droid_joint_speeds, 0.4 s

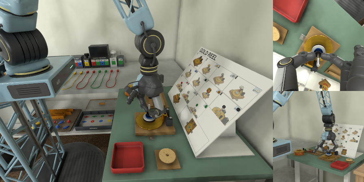R joints 40 31 22 127 -26 26 -111, 541 -179 61, 1 0 -100, -42 91 -1, 13, tips 0 -20 158, 30 116 165, 0 16 160, -30 115 165. Torso joints 485. Camera 444 -643 420, 9 88 -47, 99 -12 -4

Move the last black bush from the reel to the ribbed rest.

[0.09, -0.11, 0.10, -0.01, 0.09, 0.12, -0.08, 1.00, 0.000, 0.000, 0.000, 0.000, -0.019, 0.012, 0.000, 0.000, 0.000, 0.000, -0.023, 0.014, 0.000]
